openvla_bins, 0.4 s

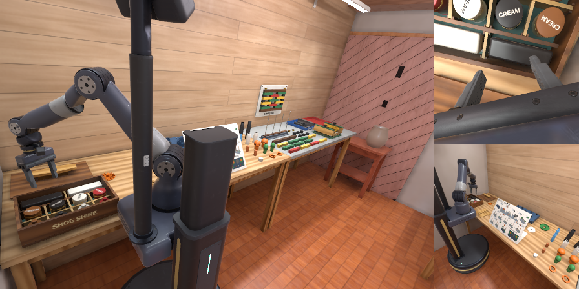R -688 140 879, 6 94 33, -32 34 -89, 72. Base. Camera 688, 12 -91 -39

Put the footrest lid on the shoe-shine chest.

110 107 167 137 74 116 168 128 128 128
